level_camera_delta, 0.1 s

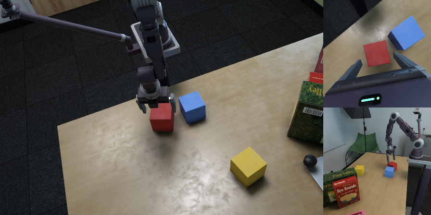R -146 921 733, 2 98 20, 100 0 -8, 110. Camera 1041, -11 77 62, 99 15 0

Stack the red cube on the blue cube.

R501521505
